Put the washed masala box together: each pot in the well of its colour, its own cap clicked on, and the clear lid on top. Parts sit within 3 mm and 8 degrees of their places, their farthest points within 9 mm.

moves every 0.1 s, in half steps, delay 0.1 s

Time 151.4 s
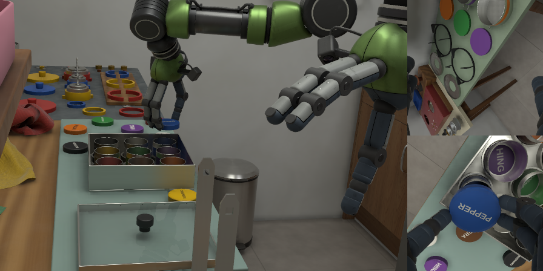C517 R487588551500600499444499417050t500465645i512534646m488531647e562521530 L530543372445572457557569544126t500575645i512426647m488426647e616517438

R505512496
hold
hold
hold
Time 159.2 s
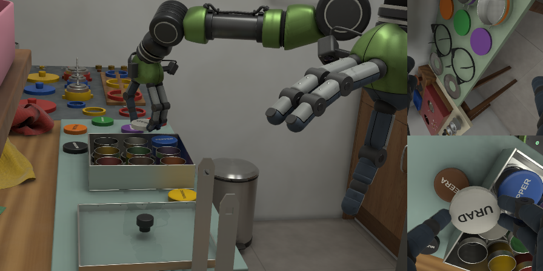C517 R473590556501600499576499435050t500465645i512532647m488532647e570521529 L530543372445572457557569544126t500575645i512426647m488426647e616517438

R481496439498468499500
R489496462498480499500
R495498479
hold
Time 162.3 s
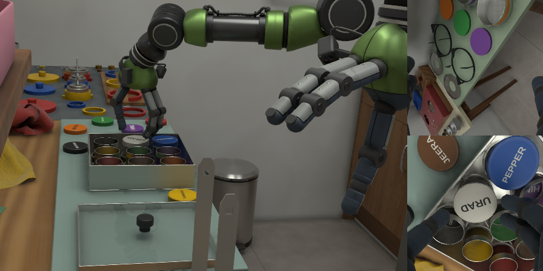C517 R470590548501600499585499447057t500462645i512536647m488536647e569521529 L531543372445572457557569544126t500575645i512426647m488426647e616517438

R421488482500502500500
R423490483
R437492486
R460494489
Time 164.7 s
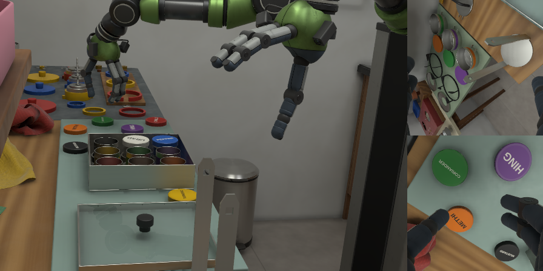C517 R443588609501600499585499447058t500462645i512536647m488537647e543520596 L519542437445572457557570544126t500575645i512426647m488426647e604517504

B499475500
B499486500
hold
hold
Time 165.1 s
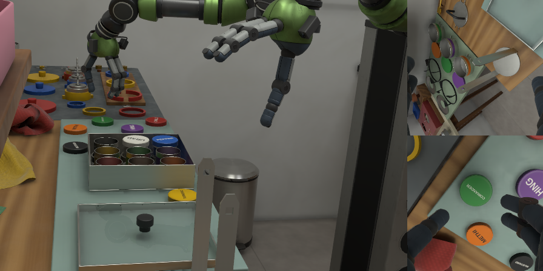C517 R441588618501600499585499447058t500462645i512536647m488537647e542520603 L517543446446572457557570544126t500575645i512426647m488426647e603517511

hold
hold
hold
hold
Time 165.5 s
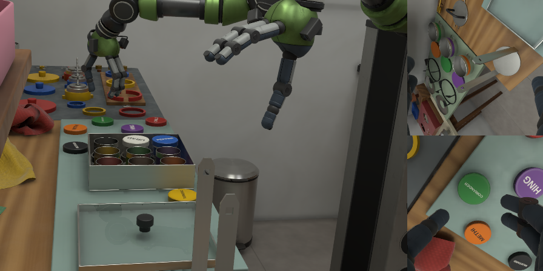C517 R442588616501600500585499447058t500462645i512536647m488537647e541520603 L518543444445572457557569544126t500575645i512426647m488426647e603517511

hold
hold
hold
R502506501
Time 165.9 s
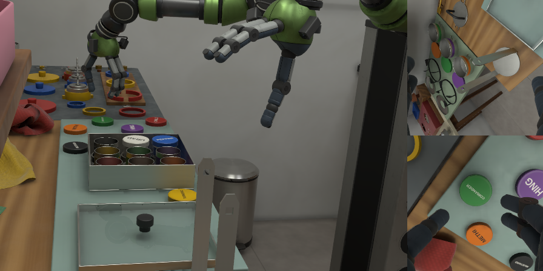C517 R441588617501600499585499447058t500462645i512536647m488537647e541520603 L518543445445572457557570544126t500575645i512426647m488426647e603517511

R501514507
R500520512
R500520512
R500514509
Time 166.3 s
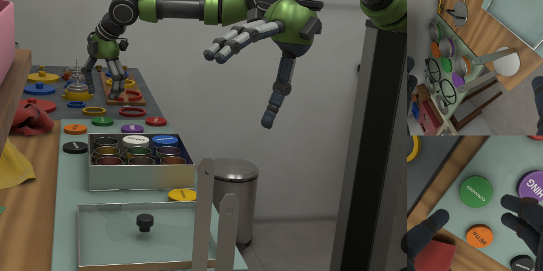C517 R441590618501600500585499447058t500462645i512536647m488537647e541520603 L518543445445572457557569544126t500575645i512426647m488426647e603517511

hold
hold
R503500499
hold
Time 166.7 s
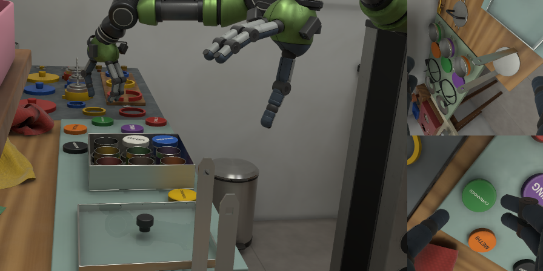C517 R441592619501600499585499447058t500462645i512536647m488537647e540520603 L518543445445572457557569544126t500575645i512426647m488426647e603517511

hold
hold
R504518493t500497500i500504500m500503500
R505538487
R505564487i500503500
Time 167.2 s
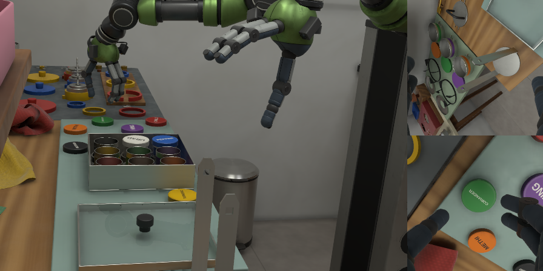C517 R441592619501600499585499447059t500461645i512537647m488538647e540520603 L518543445445572457557569544126t500575645i512426647m488426647e603517511

R502576492
R502572496
R500556500
R502534501
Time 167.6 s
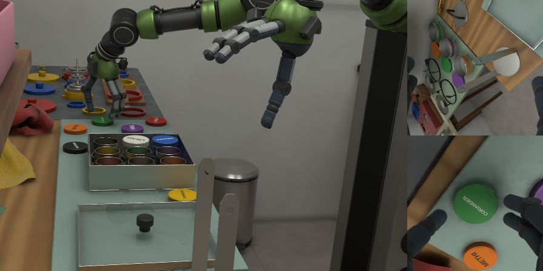C517 R441605617501600500585499447064t500459645i512540647m488540647e536519603 L518543445445572457557569544126t500575645i512426647m488426647e603517511

hold
hold
R503502499
hold
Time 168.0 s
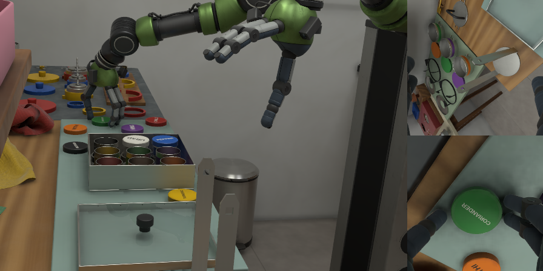C517 R441607617501600500585499447064t500459645i512540647m488540647e536519603 L518543445445572457557570544126t500575645i512426647m488426647e603517511

hold
Rt500505500i500495500m500495500
hold
Rt500505500i500495500
Rt500505500i500495500m500495500
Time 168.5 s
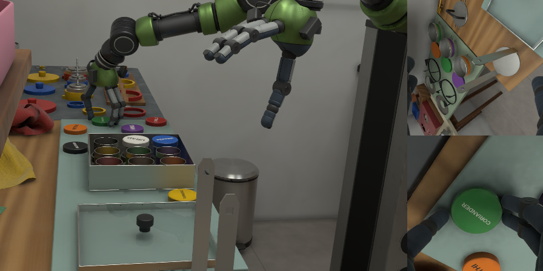C517 R441607617501600500585499447058t500462645i512537647m488538647e536519603 L518543445445572457557569544126t500575645i512426647m488426647e603517511

Rt500505500i500495500m500495500
Rt500505500i500495500m500495500
Rt500499500i500499500m500495500
Rt500502500i500498500m500498500
Rt500508499i500494499m500495499
Rt500514497i500490498m500491498
R503492499t500516497i500489498m500489498
R505470496i500488498m500489498
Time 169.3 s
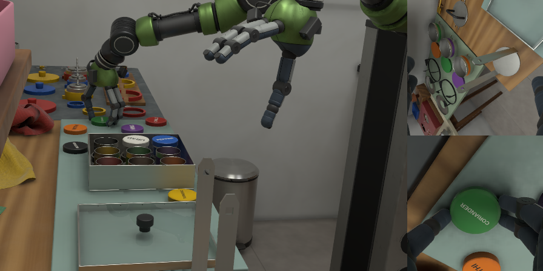C517 R441607617501600500585499447050t500466645i512533646m488533646e536519603 L518543445445572457557569544126t500575645i512426647m488426647e603517511

R512448479500502500500
R523430451
R534436421
R544452396
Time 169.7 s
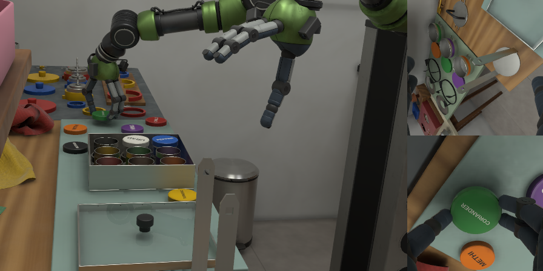C517 R443600613501600500584499446050t500466645i512534646m488533646e542520602 L518543445445572457557569544126t500575645i512426647m488426647e603517511

R549470383
R550482377498502499500
R551488375
R551490375498502499500
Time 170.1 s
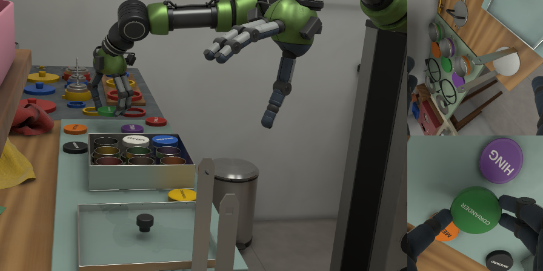C517 R450595594501600500584499446050t500466645i512534646m488533646e548521600 L518543445445572457557569544126t500575645i512426647m488426647e603517511

R552490376
R552488376
R552490376498502499500
R551490375
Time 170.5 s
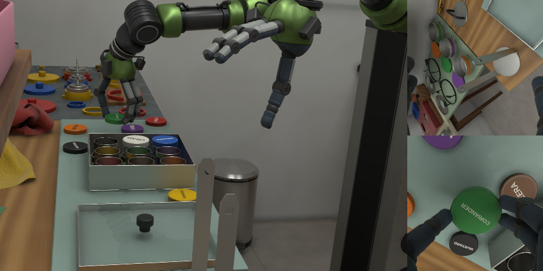C517 R458593573501600500583499445050t500466645i512534646m488533646e550521598 L518543445445572457557569544126t500575645i512426647m488426647e603517511

R551490375
R551490375
R552490376
R551488378498502499500
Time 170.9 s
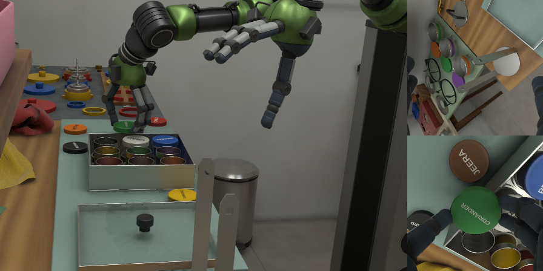C517 R466592553501600500583499444050t500466645i512534646m488533646e548520594 L518543445445572457557569544126t500575645i512426647m488426647e603517511

R546490391
R538490411
R527494439
R516496467
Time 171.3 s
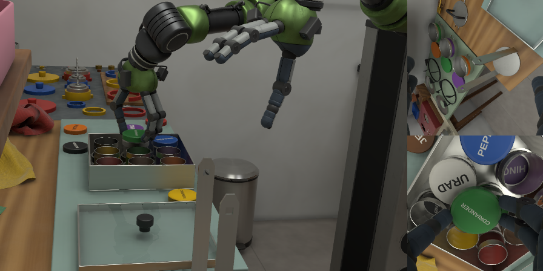C517 R473590535501600499583499444050t500466645i512534646m488533646e545519588 L518543445445572457557569544126t500575645i512426647m488426647e603517511

hold
hold
hold
hold
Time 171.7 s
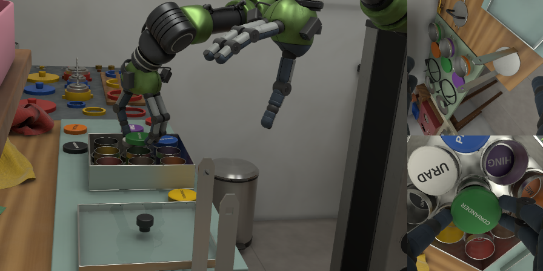C517 R474590532501600499582498443050t500466645i512534646m488533646e544519587 L518543445445572457557569544126t500575645i512426647m488426647e603517511

hold
hold
R501498503
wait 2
R501516503
R498532504500498500500
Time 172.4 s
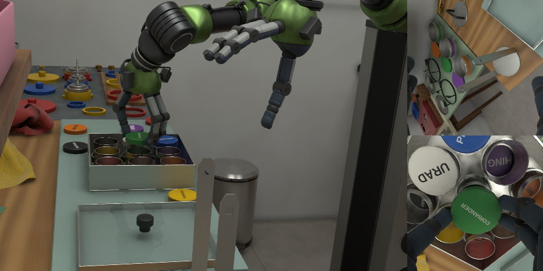C517 R474590533501600499583498444050t500466645i512534646m488533646e544519587 L518543445445572457557569544126t500575645i512426647m488426647e603517511

R498538504
R499534502
hold
R502510501
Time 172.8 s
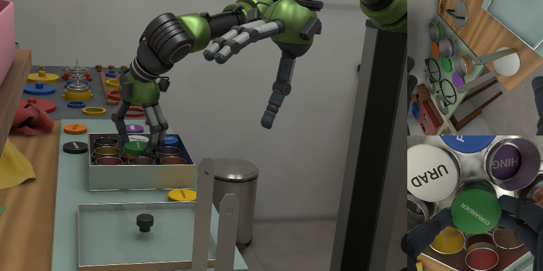C517 R473596533501600499583498444050t500466645i512534646m488533646e543519586 L518543445445572457557569544126t500575645i512426647m488426647e603517511

hold
hold
hold
R504498500t500510498i500491498m500491498
Rt500504500i500497500m500497500
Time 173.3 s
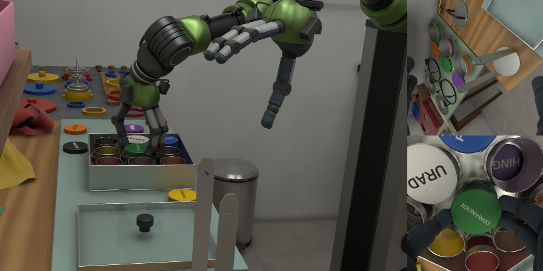C517 R473597533501600499583498444050t500466645i512534646m488533646e543519586 L518543445445572457557569544126t500575645i512426647m488426647e603517511

Rt500499500i500501500m500501500
Rt500498500i500502500m500502500
R502492501t500498500i500502500m500503500
R502482501i500502500m500502500
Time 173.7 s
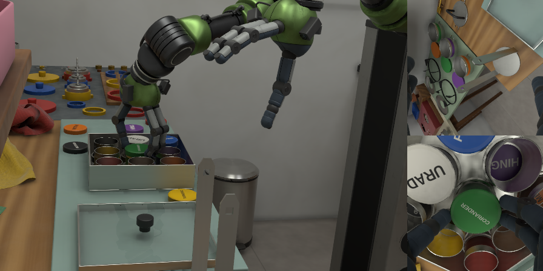C517 R474596533501600499583498444054t500464645i512535647m488535647e543519586 L518543445445572457557569544126t500575645i512426647m488426647e603517511

R502466501
R500458504502498501500t500499500
R485464515502492501500
R466480529502484501500
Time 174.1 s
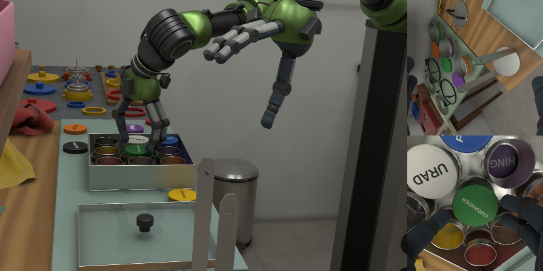C517 R474592533501600499583499444056t500463645i512537647m488536647e544519587 L518543445445572457557569544126t500575645i512426647m488426647e603517511

R441494545500474500500
R423500558500466500500
R411502565500458500500
R411502567499456502500
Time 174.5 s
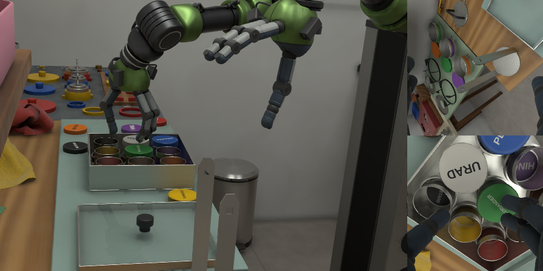C517 R466590539502600500589498455057t500463645i512537647m488537647e543519588 L518543445445572457557569544126t500575645i512426647m488426647e603517511

R411502567501454503500
R412502568501454503500
R410504569501454503500
R410504569499456502500
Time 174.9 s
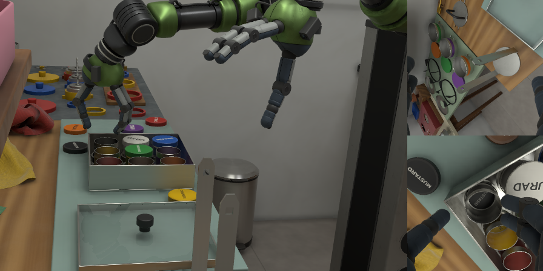C517 R451591549502600500598498479057t500463645i512537647m488537647e539519590 L518543445445572457557569544126t500575645i512426647m488426647e603517511

R419502560499464502500
R435500551501472503500
R459498532
R481498517501492503500
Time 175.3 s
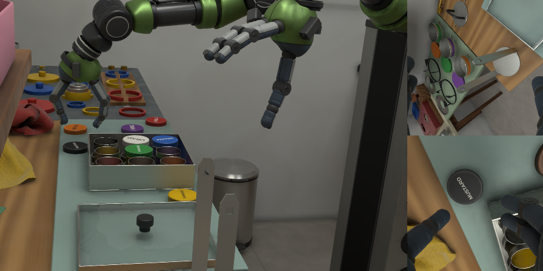C517 R436592560502600500600498502057t500463645i512537647m488537647e531517592 L518543445445572457557569544126t500575645i512426647m488426647e603517511

R494498506
hold
hold
hold
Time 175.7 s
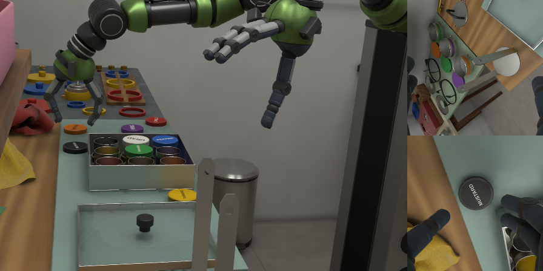C517 R435592561501600501600499504057t500463645i512537647m488537647e531517592 L518543445445572457557569544126t500575645i512426647m488426647e603517511

hold
hold
R503500499
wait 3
R504520502498498499500t500496500i500503500m500503500
R504542502
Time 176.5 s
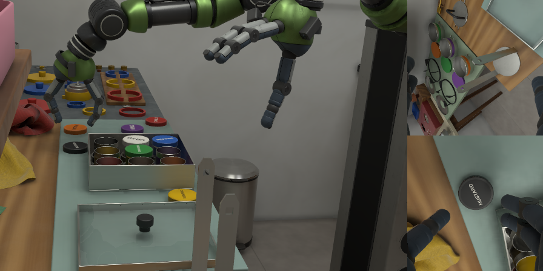C517 R435592561501600501600499504057t500462645i512537647m488537647e531517592 L518543445445572457557569544126t500575645i512426647m488426647e603517511

R504564502m500503500
R502572501
R502566501
R502552501500500500500
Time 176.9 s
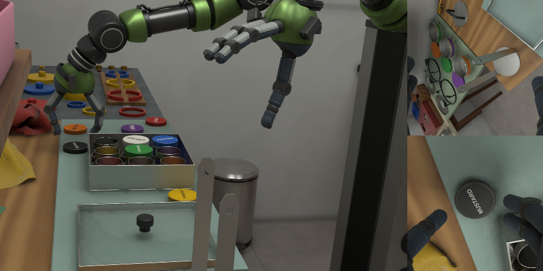C517 R435602561502600500600498505063t500459645i512539647m488540647e527515590 L518543445445572457557569544126t500575645i512426647m488426647e603517511

R504532500
R502516501
hold
R502500501
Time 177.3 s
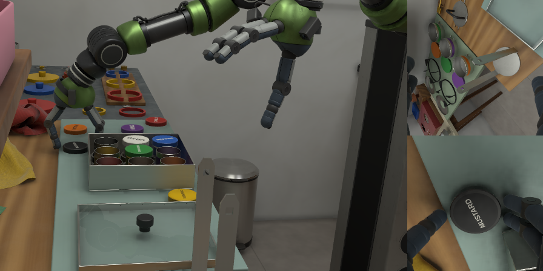C517 R435607561502600500600498505063t500459645i512540646m488540647e525515590 L518543445445572457557569544126t500575645i512426647m488426647e603517511

hold
hold
Rt500505500i500495500m500495500
hold
Rt500505500m500495500
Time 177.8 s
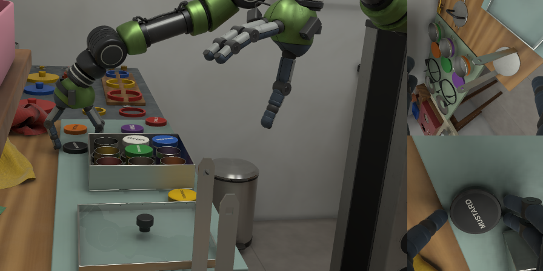C517 R435607561502600500600498505058t500462645i512537646m488537647e525515590 L518543445445572457557569544126t500575645i512426647m488426647e603517511

Rt500505500i500495500m500495500
Rt500505500i500495500m500495500
Rt500500501i500495500m500495500
Rt500502500i500498500m500498500
Rt500508498i500495499m500495499
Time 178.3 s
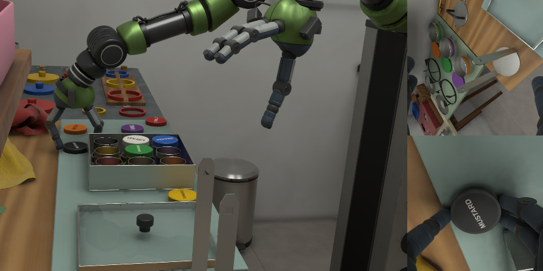C517 R435607561502600500600498505053t500464646i512534647m488534647e525515590 L518543445445572457557569544126t500575645i512426647m488426647e603517511

Rt500515497i500491499m500491499
Rt500516496i500490498m500490498
R504486502i500489498m500489498
R504460502
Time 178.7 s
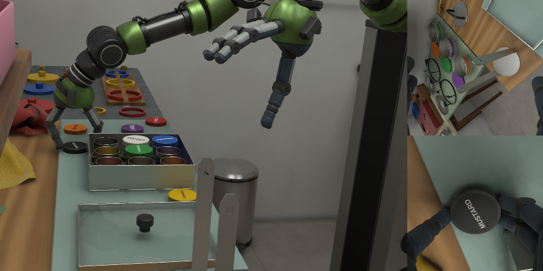C517 R435607561502600500600498505051t500465645i512533646m488533646e525514590 L518543445445572457557569544126t500575645i512426647m488426647e603517511

R504430500499508502500t500515497
R506408497499520502500
R518412487500534500500
R532428474500544500500
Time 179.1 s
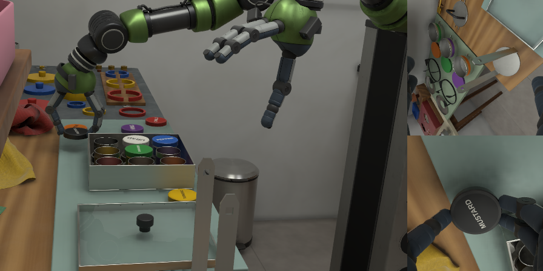C517 R436595561501600499600499496050t500466645i512534646m488533646e531517591 L518543445445572457557569544126t500575645i512426647m488426647e603517511

R548454463500550500500
R557476454502552501500
R564490451500552500500
R567498448500552500500
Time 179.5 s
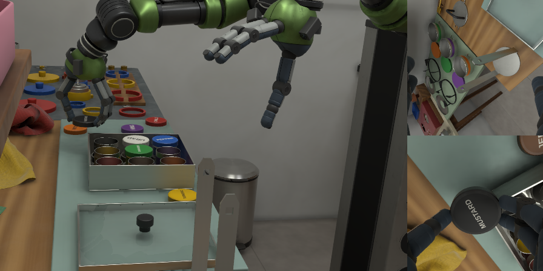C517 R444590554501600500595499468050t500466645i512534646m488533646e535518590 L518543445445572457557569544126t500575645i512426647m488426647e603517511

R564500451500548500500
R556500456500540500500
R541500468500528500500
hold
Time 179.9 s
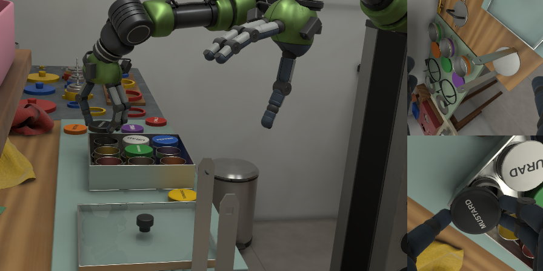C517 R453590546500600499585499447050t500466645i512534646m488533646e537518587 L518543445445572457557569544126t500575645i512426647m488426647e603517511

R511498492
hold
hold
hold
R504516502499500497500
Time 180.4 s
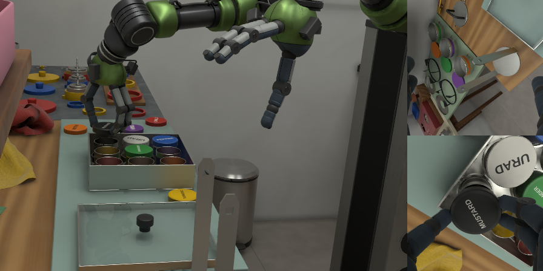C517 R455590545500600499583499445050t500466645i512534646m488533646e537518587 L518543445445572457557569544126t500575645i512426647m488426647e603517511

R504534502
R502540501
R502536501
R502522501
